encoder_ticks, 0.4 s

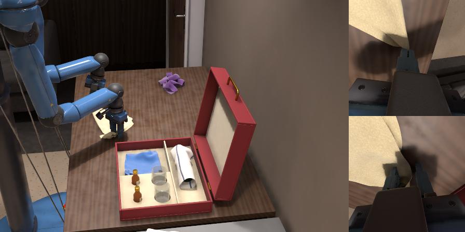R joints -37 3 90 2 -94 -6, 379 15 16, -2 2 -100, 68 -74 -3, 34. L joints 17 -15 112 -6 -113 -116, 263 295 46, -29 1 -96, -95 12 29, 1. Torso joints 753. Base. Camera 359 -1693 1172, 14 84 -53, 99 -16 1
1631,2086,3074,2066,984,1981,34,2246,1874,3325,1980,763,728,1,753,0,0,2048

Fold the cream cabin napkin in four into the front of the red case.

1626,2090,3069,2066,985,1986,20,2246,1874,3325,1980,763,728,0,753,0,0,2048
